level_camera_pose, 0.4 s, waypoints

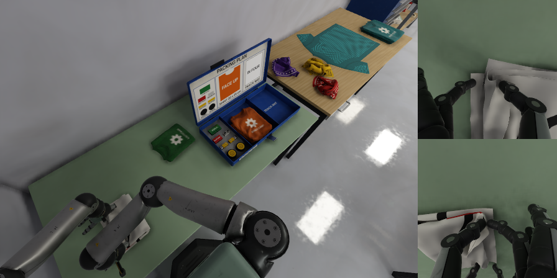R -385 1023 12, -16 98 10, -74 -6 -67, 0, tips 0 -11 144, 23 78 145, 0 6 144, -23 78 145. L -500 1025 170, -25 97 5, 74 16 66, 40, tips 0 29 144, 23 -103 129, 0 -28 146, -23 -103 129. Base. Camera 1053, 2 85 52, 100 -3 0
R404756253484598510426494433000t500500500i500500500m500500500r500500500 L375756292475597505574516566040t500500500i500500500m500500500r500500500 B500500500

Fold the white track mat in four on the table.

Rt500507497m500493497 L373756291475597505574516566040t500500501i500501500m500499500
